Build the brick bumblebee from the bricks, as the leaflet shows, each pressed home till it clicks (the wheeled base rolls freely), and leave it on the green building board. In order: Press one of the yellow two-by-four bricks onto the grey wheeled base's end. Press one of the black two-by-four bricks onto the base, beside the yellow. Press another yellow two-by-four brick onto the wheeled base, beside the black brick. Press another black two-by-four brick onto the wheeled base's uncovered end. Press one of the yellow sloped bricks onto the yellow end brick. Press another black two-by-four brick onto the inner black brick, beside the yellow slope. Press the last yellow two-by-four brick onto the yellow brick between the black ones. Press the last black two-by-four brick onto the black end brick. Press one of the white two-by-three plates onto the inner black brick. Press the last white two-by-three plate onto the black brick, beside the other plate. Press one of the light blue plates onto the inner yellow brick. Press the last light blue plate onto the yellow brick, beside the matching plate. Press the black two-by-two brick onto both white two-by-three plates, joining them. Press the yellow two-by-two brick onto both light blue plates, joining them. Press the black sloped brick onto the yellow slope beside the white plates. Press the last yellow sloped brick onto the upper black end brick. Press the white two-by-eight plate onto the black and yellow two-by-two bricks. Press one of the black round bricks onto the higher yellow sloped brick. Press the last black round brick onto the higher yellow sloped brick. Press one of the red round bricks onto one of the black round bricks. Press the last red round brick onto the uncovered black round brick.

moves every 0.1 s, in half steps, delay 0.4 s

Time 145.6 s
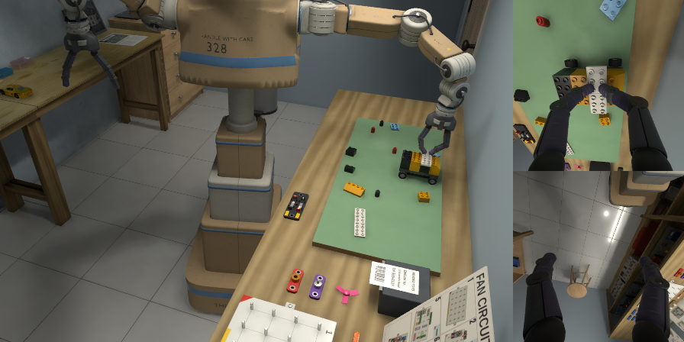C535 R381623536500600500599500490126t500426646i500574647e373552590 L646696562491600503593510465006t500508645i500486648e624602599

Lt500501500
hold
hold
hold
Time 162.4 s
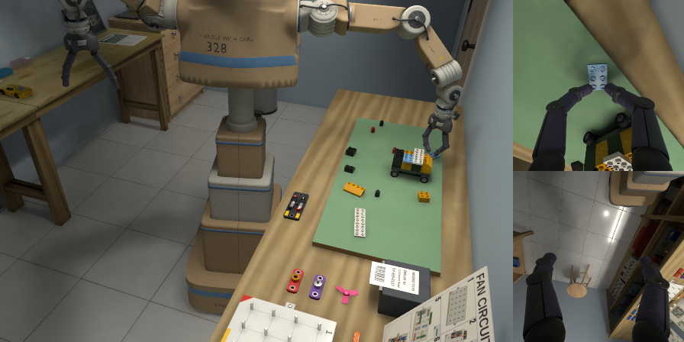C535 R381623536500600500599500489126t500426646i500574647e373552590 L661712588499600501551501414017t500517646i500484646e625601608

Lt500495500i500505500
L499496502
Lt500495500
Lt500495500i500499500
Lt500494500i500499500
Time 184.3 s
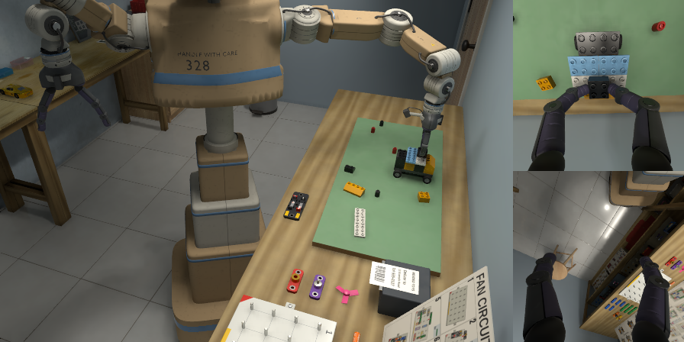C535 R390623476500600500599500516126t500426646i500574647e369552526 L639693560501600500534500594025t500521645i500480646e609602599

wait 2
L498496504
L499496502499502502500
L499498502
L497500501
L497502503
L497504503
L499506502
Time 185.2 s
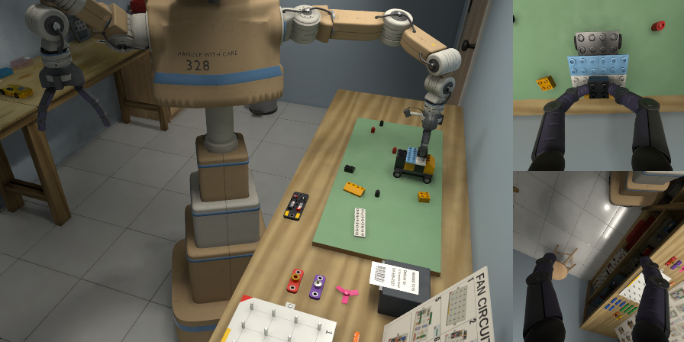C535 R391623476500600500599500516126t500426646i500574647e369552526 L639693560500600499534501594025t500521645i500480646e609602599

L499510502
L497512501
L497510503
hold
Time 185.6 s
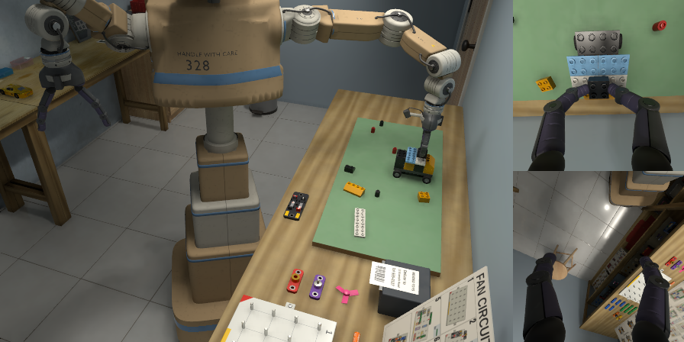C535 R390623476500600500599500516126t500426646i500574647e369552526 L639694560500600499534501594024t500521645i500480646e609602599

hold
hold
hold
L499508502
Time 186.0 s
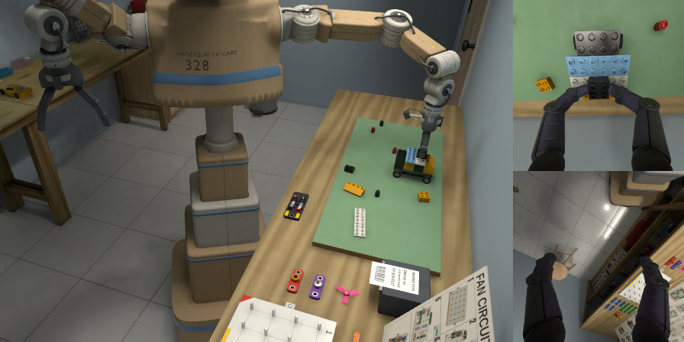C535 R390623476500600500599500516126t500426646i500574647e369552526 L639695560500600499534501594024t500521645i500480646e609603598

hold
hold
L499502502
L499498502t500478491i500533484
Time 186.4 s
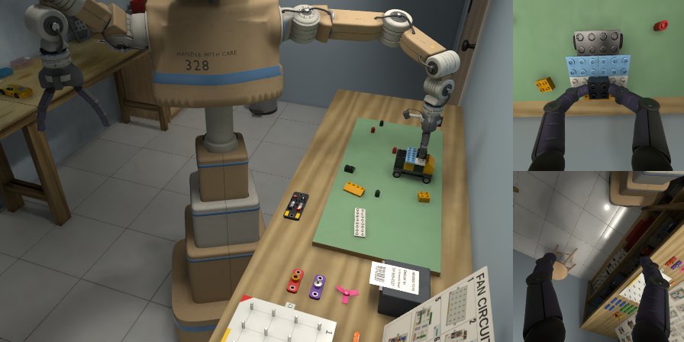C535 R390623476500600500599500516126t500426646i500574647e369552526 L639695560500600499534501594024t500521645i500480646e609603598

L499498502t500492498i500512496
Lt500501500i500499500
L497498503t500503500i500497500
Lt500504500i500497500
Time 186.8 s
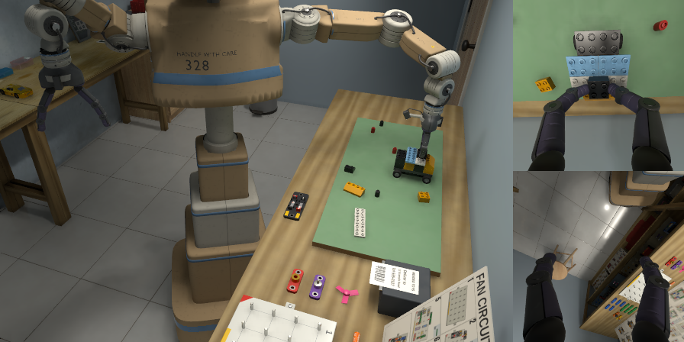C535 R390623476500600500599500516126t500426646i500574647e369552526 L639695560500600499534501594025t500521645i500480646e609603598

Lt500502500
hold
Li500497500
Lt500501500i500497500
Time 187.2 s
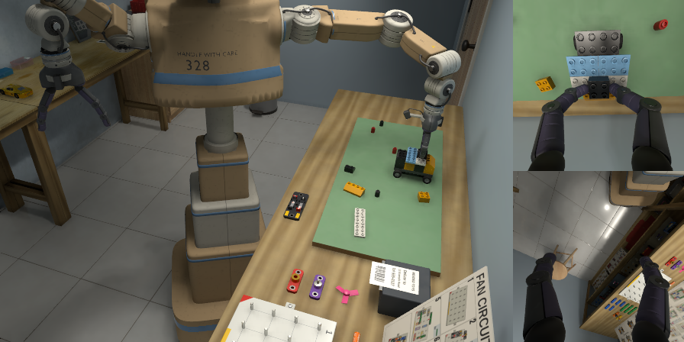C535 R391623476500600500599500516126t500426646i500574647e369552526 L639695560500600499534501594030t500524645i500478646e609603598

Lt500502501
hold
Li500499501
hold
L497494503i500499500
L497486503
L496472500t500501500
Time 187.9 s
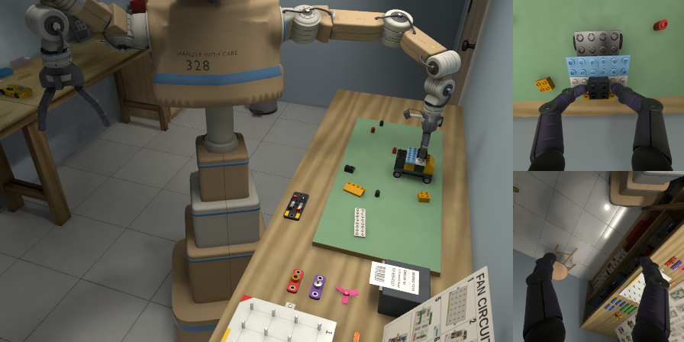C535 R391623476500600500599500516126t500426646i500574647e369552526 L639695560500600499534501594038t500528646i500473647e609603598

L488458492498498499500
L478450481498496499500
L460466453499492497500
L445488422499488497500
L458502404497486497500
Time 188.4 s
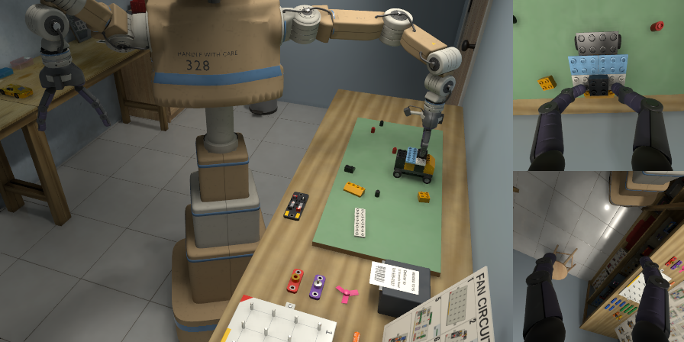C535 R391623476500600500599500516126t500426646i500574647e369552526 L639691560500600499534501594039t500528646i500473646e609602599

L477510395497484497500e491520408
L499530405497484497500e484522399
L516550417495486496500e476528402
L518564446495490496500
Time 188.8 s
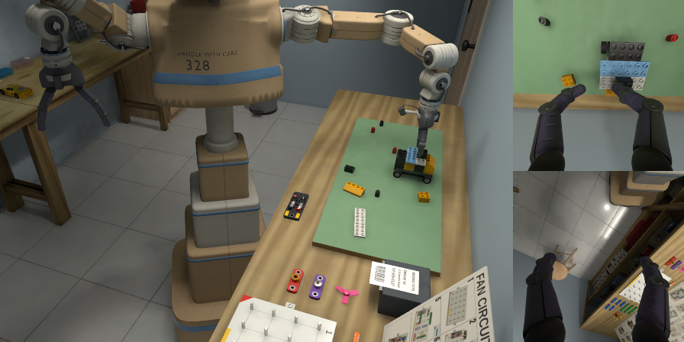C535 R390623476500600500599500516126t500426646i500574647e369552526 L630686547502600498528502596040t500529646i500472646e609602596

L512566473498494495500
L506554492
L502532501
L500514504498500499500
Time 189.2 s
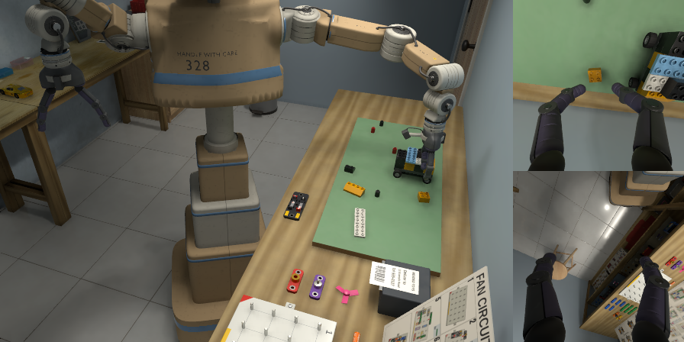C535 R391623476500600500599500516126t500426646i500574647e369552526 L631695527504600496517503599040t500529646i500472646e605607576

L498504504
L497500503
hold
hold
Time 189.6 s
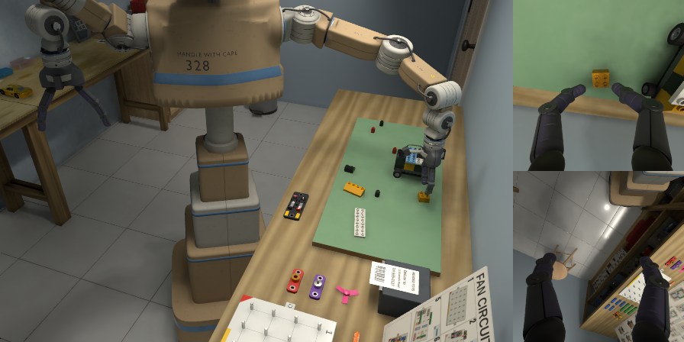C535 R391623476500600500599500516126t500426646i500574647e368552526 L633705524506600496515503599040t500529646i500472646e602613568

hold
L500496504
L502498505
L500504504500498500500
L499512506
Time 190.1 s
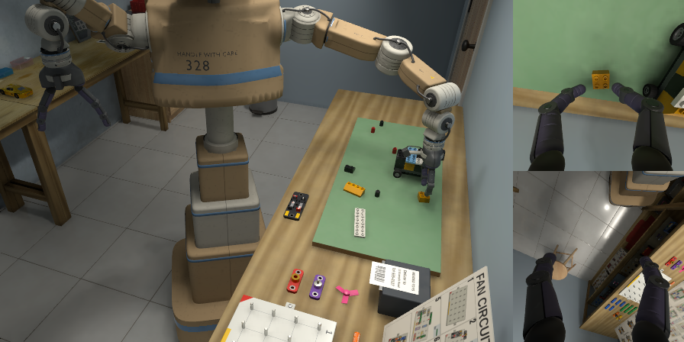C535 R390623476500600500599500516126t500426646i500574647e368552526 L633706524506600496515503599040t500529646i500472646e602614568

L498520505
L497524503
L497520503
L497514501
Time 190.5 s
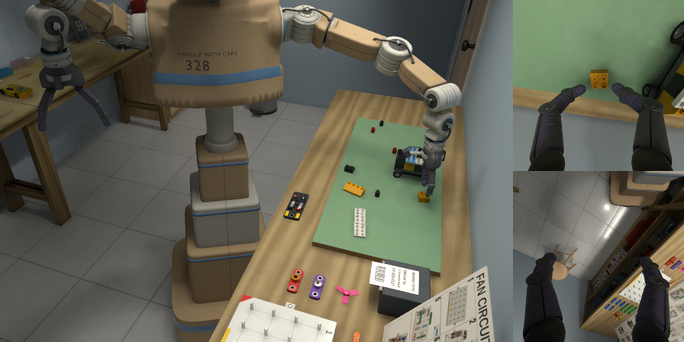C535 R391623476500600500599500516126t500426646i500574647e368552526 L634707525506600496514503599040t500529646i500472646e601614567

hold
L497498503
hold
Lt500495500i500505500
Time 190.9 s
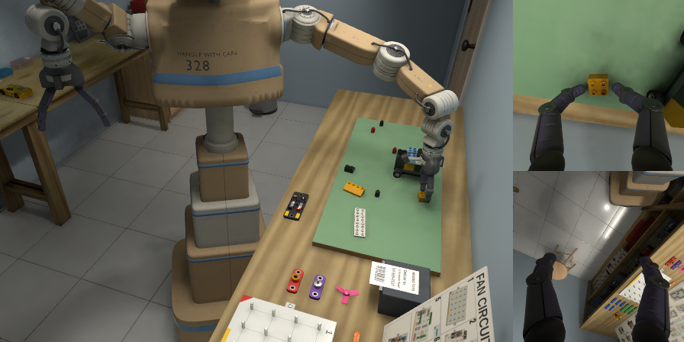C535 R391623476500600500599500516126t500426646i500574647e368552526 L634713525506600496514503599040t500529646i500472646e599618565

hold
Lt500495500
L497496503t500495500i500504500
Lt500495500i500504500
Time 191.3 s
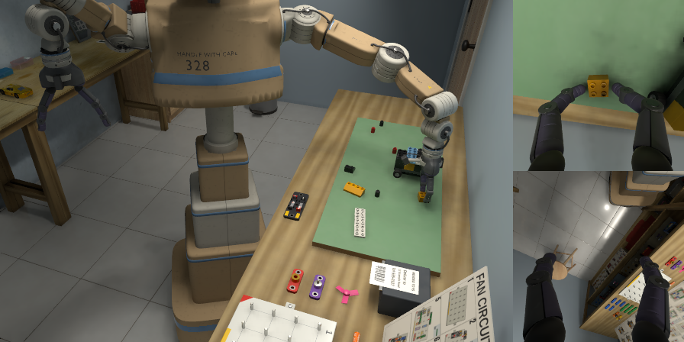C535 R391623476500600500599500516126t500426646i500574647e368552526 L634713525506600496514503599040t500529646i500472646e599618565

Lt500495498i500507498
Lt500485494i500524491
Lt500474488i500538480
Lt500471486i500542476
Lt500470485i500542475
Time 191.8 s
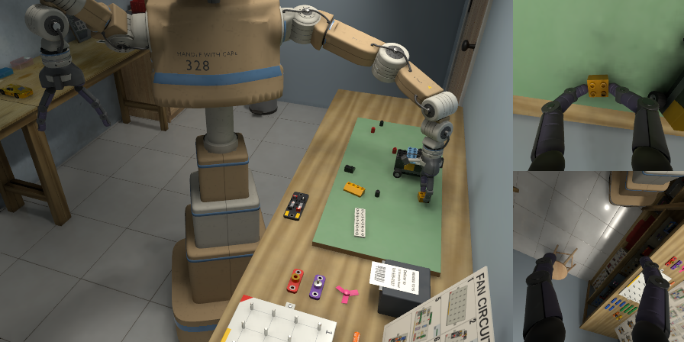C535 R390623476500600500599500516126t500426646i500574647e368552526 L634713525506600496514503599029t500522646i500477647e599618565

Li500542476
hold
hold
L497484503
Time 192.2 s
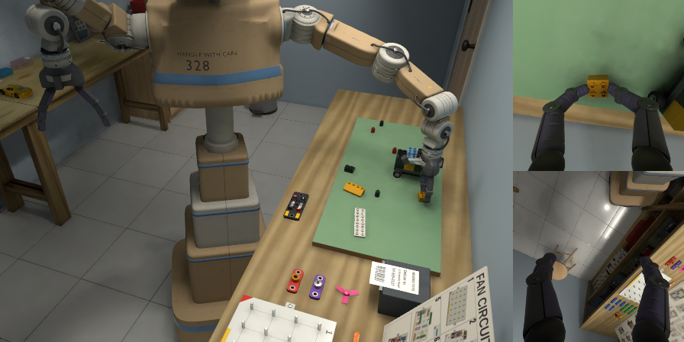C535 R391623476500600500599500516126t500426646i500574647e368552526 L634713525506600496514503599025t500521645i500479646e599618565

L497468503
L492444507
L490422513500504500500
L480408526500508500500
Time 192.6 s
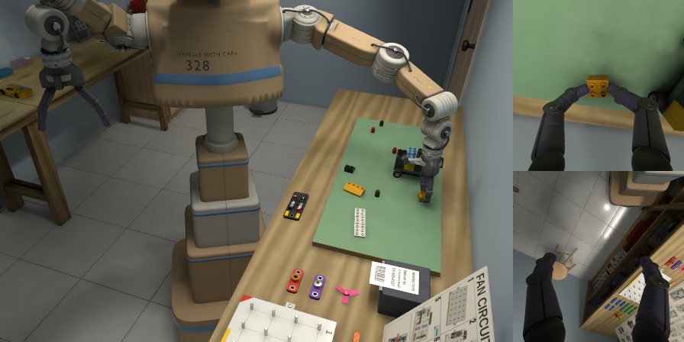C535 R391623476500600500599500516126t500426646i500574647e368552526 L634713525506600496514503599025t500520645i500479646e599618565

L469404543500512500500
L464422569500514500500
L463444591502514501500
L480470603501514503500
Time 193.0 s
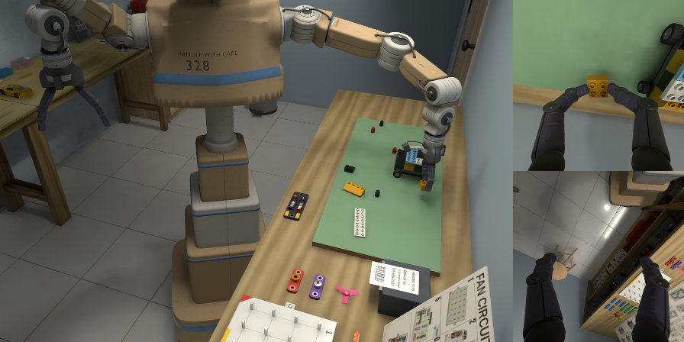C535 R391623476500600500599500516126t500426646i500574647e368552526 L633700526506600495516504599025t500520645i500479646e603612571

L499488609501514503500
L517496602503514503500
L527498580501512503500
L523502552502508501500
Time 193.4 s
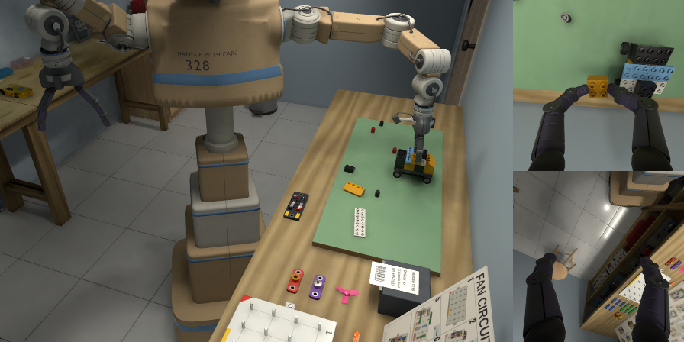C535 R390623476500600500599500516126t500426646i500574647e368552526 L626686542507600495526503597025t500520645i500479646e609603592

L512504527
L504504511
L498502504
hold
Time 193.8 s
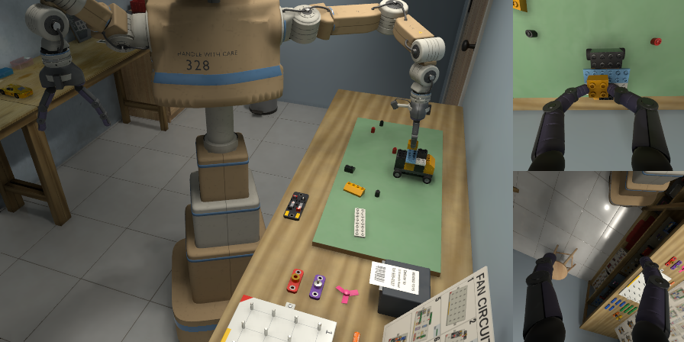C535 R391623476500600500599500516126t500426646i500574647e369552526 L631685561505600495535503594025t500520645i500479646e607597610

hold
hold
L497502501
L497510501499500502500
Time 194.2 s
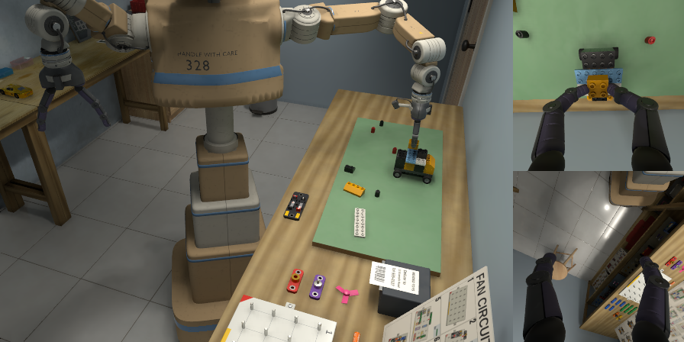C535 R391623476500600500599500516126t500426646i500574647e369552526 L632687563505600495535502593025t500520645i500479646e607596611

L497516503
L498518504
L498514504498500499500
L497510501
L497504501
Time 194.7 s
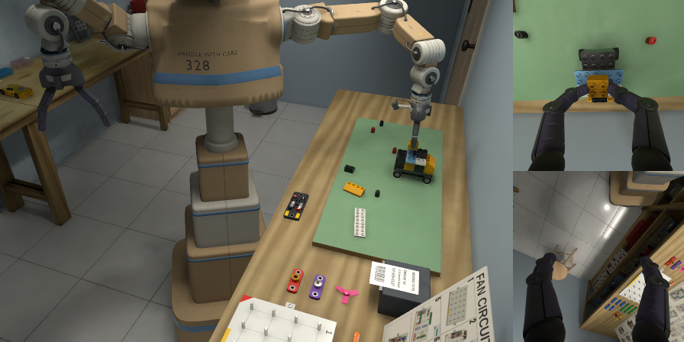C535 R390623476500600500599500516126t500426646i500574647e369552526 L631688563505600495535503593025t500520645i500479646e607596611

L497500501
hold
hold
hold
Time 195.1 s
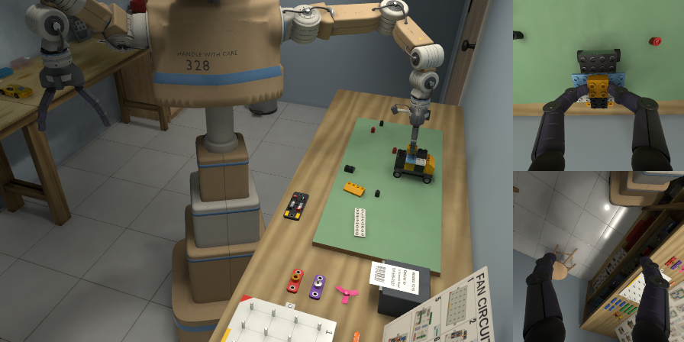C535 R391623476500600500599500516126t500426646i500574647e369552526 L631692563504600495536504593025t500520645i500479646e607597610

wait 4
L501498503
L502498501
L500498500
L500498500
hold
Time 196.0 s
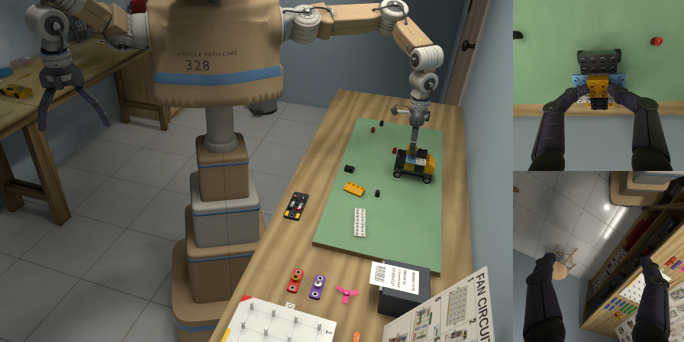C535 R391623476500600500599500516126t500426646i500574647e369552526 L632693563505600494535504593025t500520645i500479646e607597610

L497500501
L497502501
L497504501
L497506503
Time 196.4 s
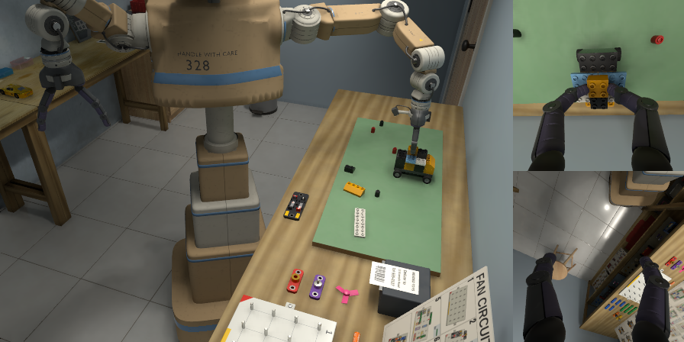C535 R391623476500600500599500516126t500426646i500574647e369552526 L632693563504600495536504593025t500520645i500479646e608597609

L497510503
L499512502
L499510502t500472486i500542475
hold
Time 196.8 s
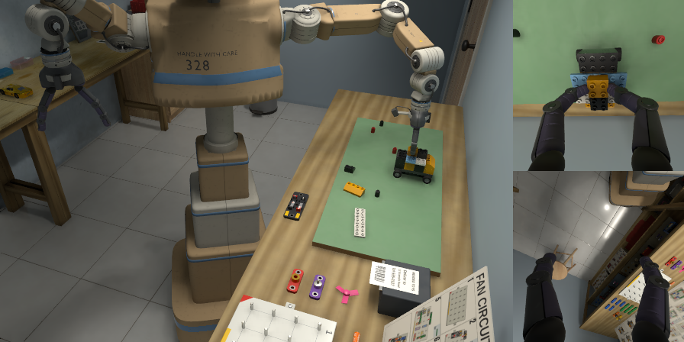C535 R390623476500600500599500516126t500426646i500574647e369552526 L632694563505600494535504593025t500520645i500479646e608598609

hold
hold
L499502502
L499498502t500478491i500533484
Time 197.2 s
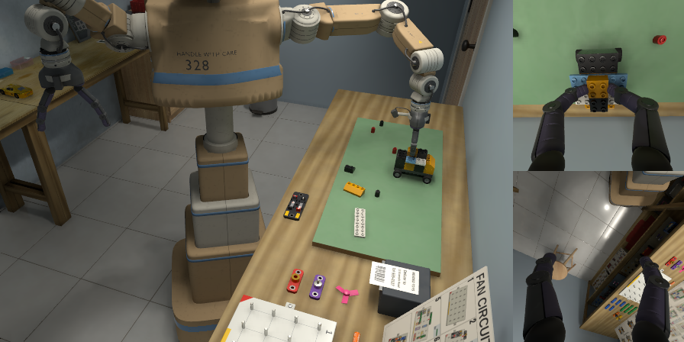C535 R390623476500600500599500516126t500426646i500574647e369552526 L632695563505600494535504593024t500520645i500479645e608598609

L499498502t500492497i500512496
Lt500501500i500499500
Lt500503500i500497500
Lt500504500i500497500
hold
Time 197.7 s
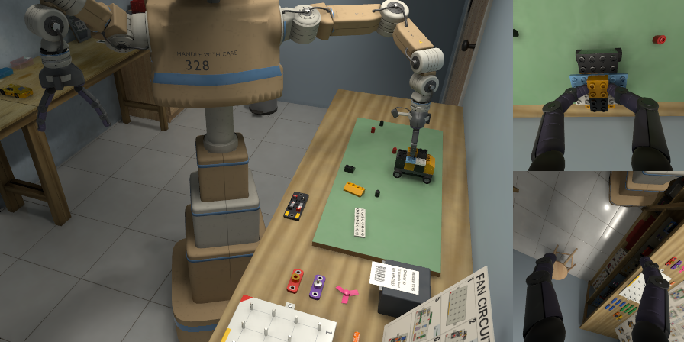C535 R390623476500600500599500516126t500426646i500574647e369552526 L632695563505600495535504593025t500520645i500479646e608598609

hold
Lt500501500i500498500
Lt500502501
Li500498501
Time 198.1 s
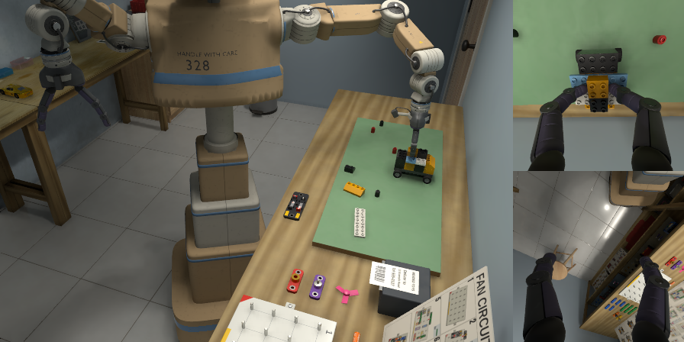C535 R391623476500600500599500516126t500426646i500574647e369552526 L632695563504600495536504593032t500524645i500476646e608598609

hold
Lt500501500
hold
L497494501
L497484501
L497472503500502500500t500501500i500499500
L489458504502508501500e500500511
L477452503502516501500
L459468503502534501500
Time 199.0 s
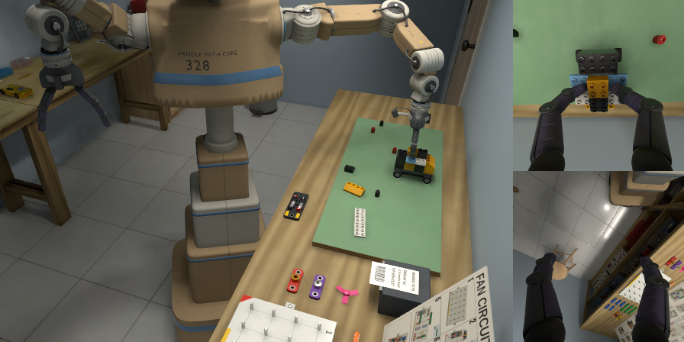C535 R391623476500600500599500516126t500426646i500574647e369552526 L632694563504600495536504593039t500528646i500473647e608598609

L441488504502550501500
L432496504502558501500
L432496504504558502500
L432496504504558502500
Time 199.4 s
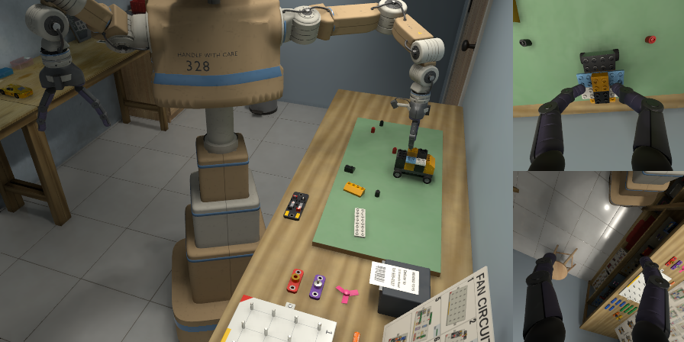C535 R391623476500600500599500516126t500426646i500574647e369552526 L629686563504600495544503590040t500529646i500472647e607597612

L432498504501558503500
L431500506501558503500
L434500505502556501500
L435502503503556499500
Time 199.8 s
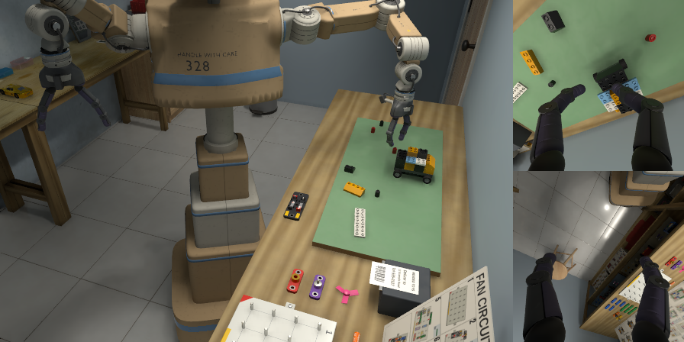C535 R390623476500600500599500516126t500426646i500574647e369552526 L615686564502600496578501563040t500529646i500472647e606595615

L435508503504558500500
L435516503504558502500
L439522503502558501500
L446534504501558498500
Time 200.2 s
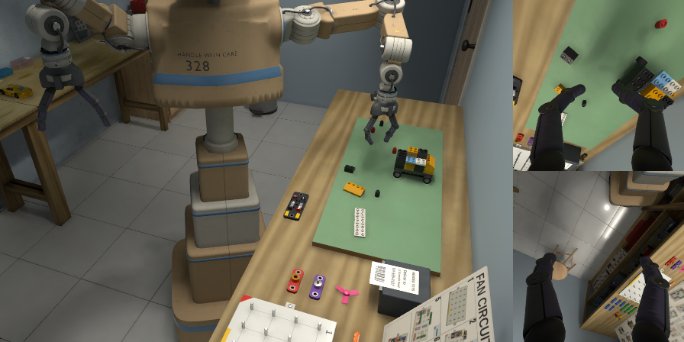C535 R390623476500600500599500516126t500426646i500574647e369552526 L600686565500600497597501523040t500529646i500472647e606594615

L452544505501556498500
L465550504502544501500
L479552504500530500500
L489544504500516500500
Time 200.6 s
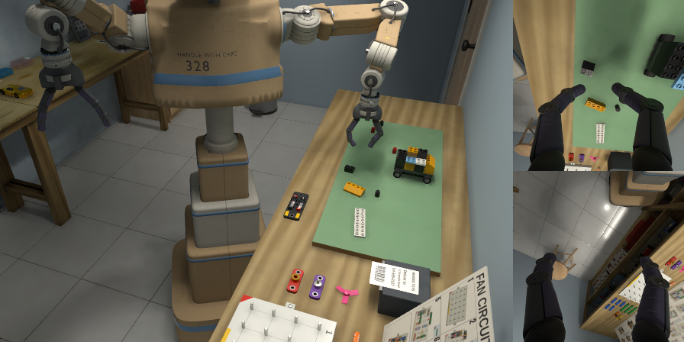C535 R390623476500600500599500516126t500426646i500574647e369552526 L587691565500600499598500479040t500529646i500472647e607597610

L497528503
L497514501
L497504501
hold
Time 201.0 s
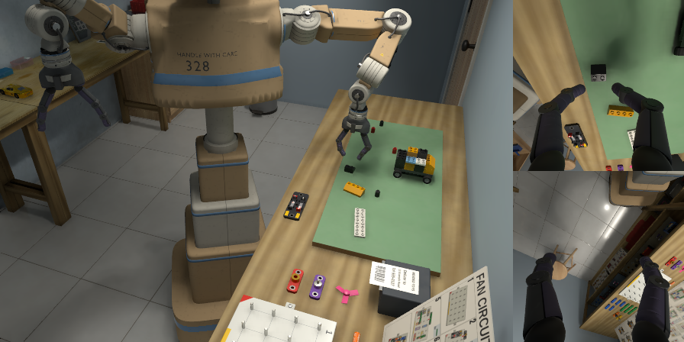C535 R390623476500600500599500516126t500426646i500574647e369552526 L581703565500600500587500451040t500529646i500472647e608603602

L499498502
hold
hold
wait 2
R498500505 L500506500498498499500
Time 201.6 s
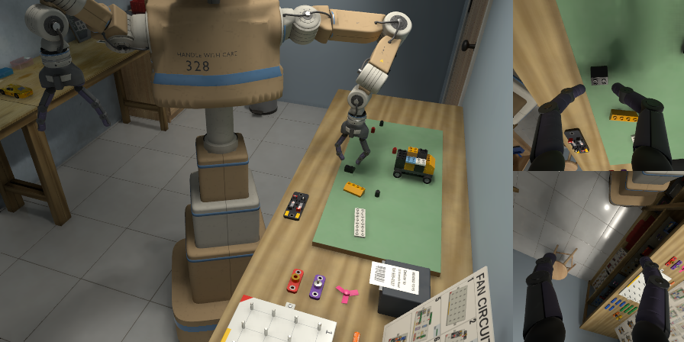C535 R390623476500600500599500516126t500426646i500574647e369552526 L580706565500600500587501450040t500529646i500472647e608605600

L502514501
L499522502500498500500
L499526502
L500522500
L499514502
L499506502
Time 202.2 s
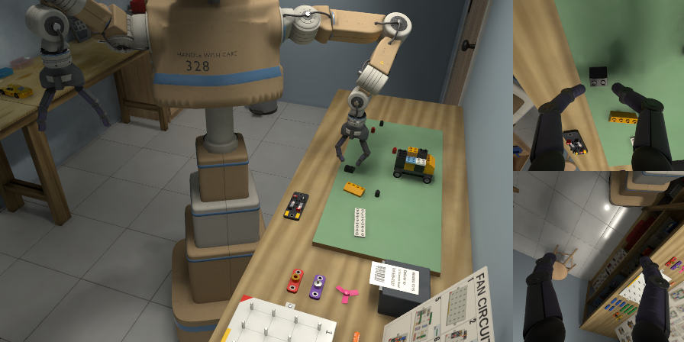C535 R390624476500600500599500516126t500426646i500574647e368552526 L581708565500600500587500451040t500529646i500472647e608606600

hold
hold
Lt500495500i500505500
hold
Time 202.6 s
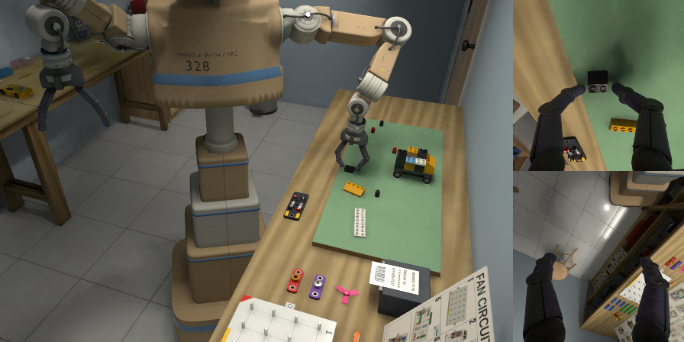C535 R390624476500600500599500516126t500426646i500574647e368552526 L581713565500600500588500452040t500529646i500472647e608608598

Lt500495500i500505500
Lt500495500i500505500
Lt500495500i500505500
Lt500499500i500502499
Lt500489496i500519493
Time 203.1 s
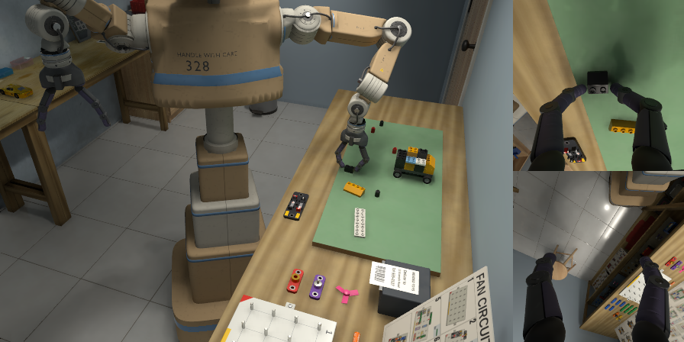C535 R390624476500600500599500516126t500426646i500574647e368552526 L581713565500600500588500452034t500525646i500475647e608608598

Lt500478490i500534483
Lt500470484i500543475
Lt500471485i500541476
Lt500471486i500542476
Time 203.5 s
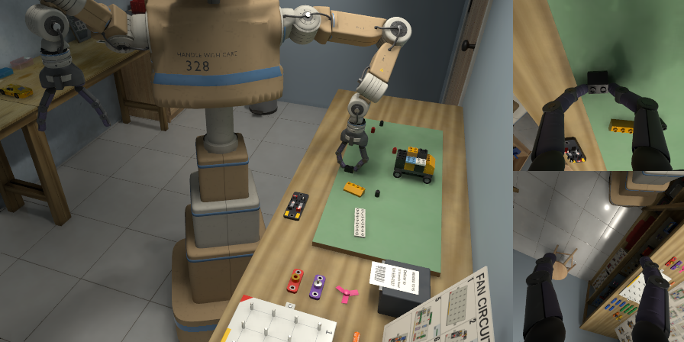C535 R390624476500600500599500516126t500426646i500574647e368552526 L581713565500600500588500452029t500522646i500477647e608608598

hold
hold
L499486502
L499468502
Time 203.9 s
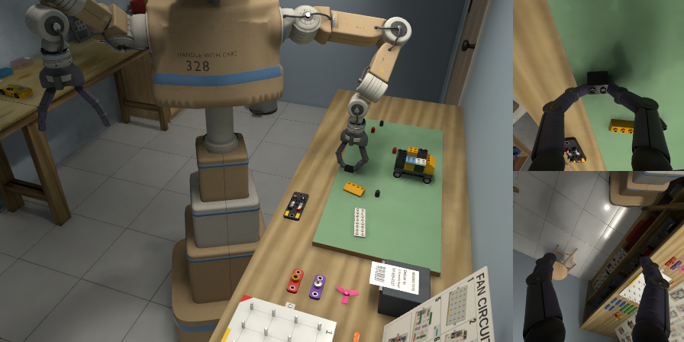C535 R390624476500600500599500516126t500426646i500574647e368552526 L581713565500600500588500452025t500520645i500479646e608608598

L504444502500506500500
L513424499501516498500
L534414498501534498500
L555414494500552500500
L578430493500560500500
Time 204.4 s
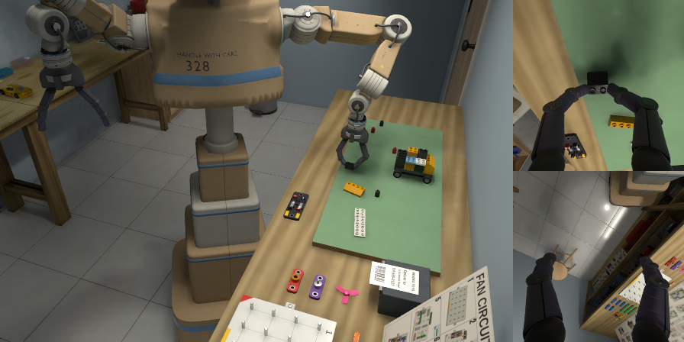C535 R390624476500600500599500516126t500426646i500574647e368552526 L581709565500600500587500451025t500520645i500479646e608607599

L594448492500562500500
L601466491500562500500
L602480489501560498500
R497498501 L604490488499560497500
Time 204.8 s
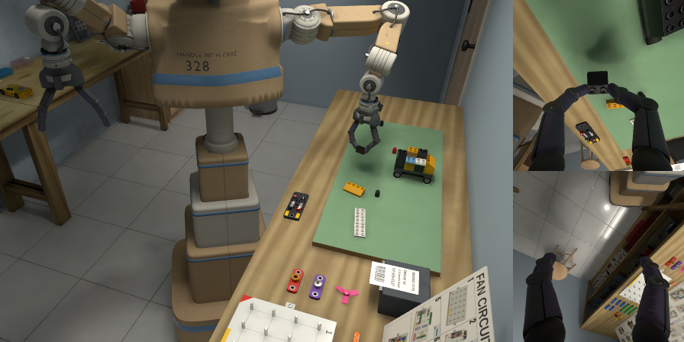C535 R390624476500600500599500516126t500426646i500574647e368552526 L591691564500600499569499428025t500520645i500479646e608598607

L606494489499560497500
L608496489499562497500
L604498488499560497500
L594498490499554497500
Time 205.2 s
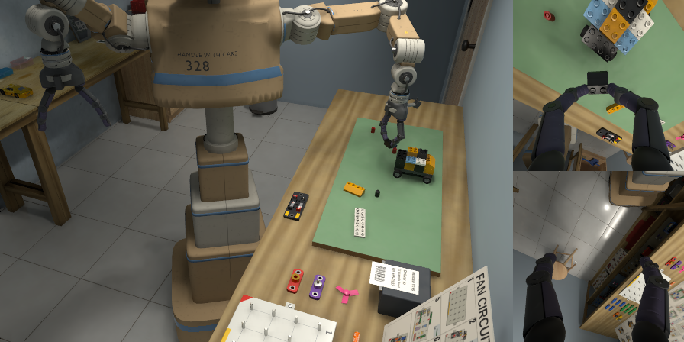C535 R390624476500600500599500516126t500426646i500574647e369552526 L613685561499600500530500405025t500520645i500479646e607595611

L580500492499548497500
L550502496500532496500e501516445
L524506500502516496500e499504464
L511504500502506496500
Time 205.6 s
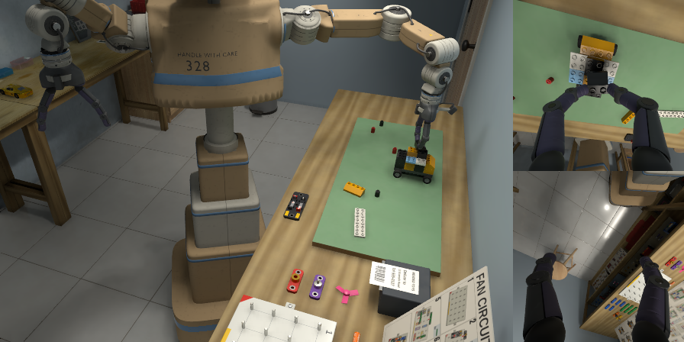C535 R390623476500600500599500516126t500426646i500574647e369552526 L637685558498600499485498401025t500520645i500479646e609600602

hold
L499498502
hold
hold
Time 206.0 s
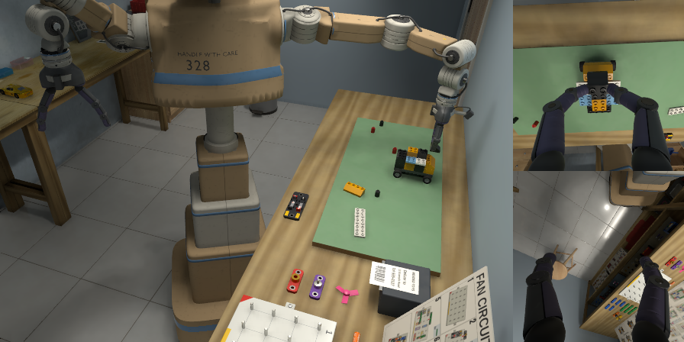C535 R390624476500600500599500516126t500426646i500574647e368552526 L647687558498600499465498406025t500520645i500479646e609604591

hold
L493504501
L490514502503502499500
L492520503
L495524502500500500500
